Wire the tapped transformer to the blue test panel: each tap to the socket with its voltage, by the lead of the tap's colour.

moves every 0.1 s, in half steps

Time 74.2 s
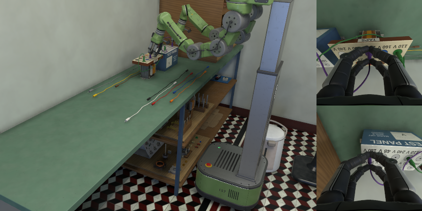C526 R535643821472595512462500408000t518495646i518505648m482506646r482495647e607617771 L495645740475595516447500415000t518505647i518494647m482494647r482508647e561624687

Rt500489500i500510498m500510500r500490499 Lt500511500i500491499m500491499r500507499
Rm500511501r500488500 Lm500490499r500508499
Rm500511501r500489500 Lm500491500r500508500
Rm500505501r500495501 Lm500496500
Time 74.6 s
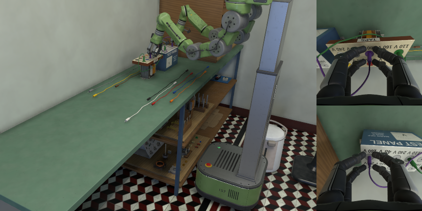C526 R535644821473596511462500408013t518485647i518515646m482516646r482483646e607617771 L494646741475596515447500415013t518515647i518485647m482484646r482516646e561624687

R503496497t500499500m500501500r500500501 Lm500499501r500501501
Rm500498500r500502500 Lm500501501
Rm500498500r500502500 Lr500498500
Lm500501500
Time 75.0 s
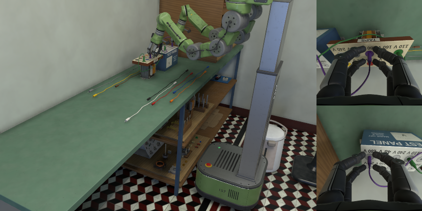C526 R535643821473596511462500408014t518485646i518515646m482516647r482484647e607617771 L494646741475596515446500416014t518515647i518485647m482484647r482516647e561624687

hold
hold
L501494498
L502486496
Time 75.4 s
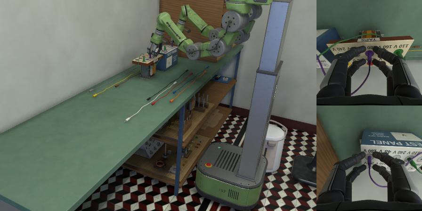C526 R535644821473596511462500408015t518485646i518515646m482515647r482485647e607617771 L494645741475596515446500416014t518515647i518485647m482484647r482516646e561623687

L502478496
L502478496
L501482498
hold
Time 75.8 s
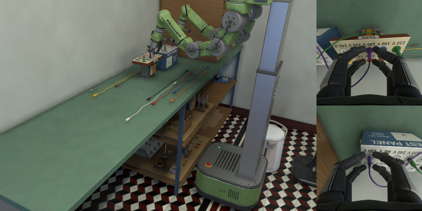C526 R535644821473596511462500408015t518485646i518515646m482515647r482485647e607617771 L494642740475596515446500416014t518515647i518485647m482484647r482516646e560621688

hold
R502494496 L501496498
R504476495 L504476495
R509454495t500497500i500503500m500503500r500497500 L509454495t500503500i500498500m500498500r500502500
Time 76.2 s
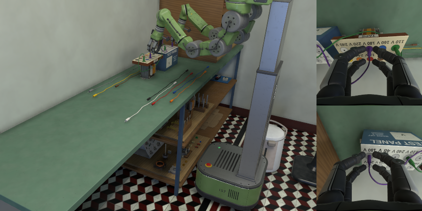C526 R535641821473596511462500408015t518485646i518515646m482515647r482485647e607616771 L494639740475596515446500416014t518515647i518485647m482484647r482516646e560620688

R513434495t500496500i500504500m500504500 L512440492t500504500i500496500m500497500r500503500
R517428492501498498500r500497500 L514436489
R522434490502494495500m500502500 L513438480496502500500
R526448490506490492500 L515450467490506502500r500501500
